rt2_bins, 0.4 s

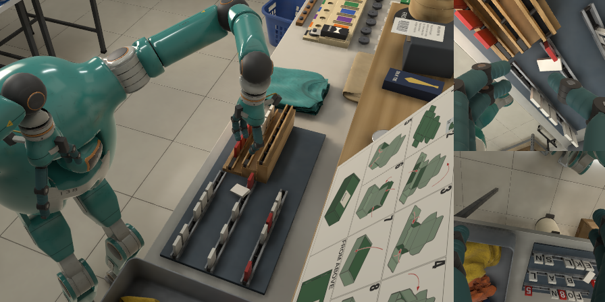R 304 -109 250, -1 0 -100, -59 81 1, 126, tips 0 -75 146, 12 74 147, -12 74 147. L 436 330 158, -7 -1 -100, 94 -33 -6, 39, tips 0 29 145, 12 -28 146, -12 -27 146. Camera 992 -318 963, -50 51 -70, 72 70 0

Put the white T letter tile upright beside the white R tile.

0 128 128 128 128 128 128 0 128 128 128 128 128 128 128 128 128 131 115 128 128 132 72 176 128 128 128 128 128 128 128 128 128
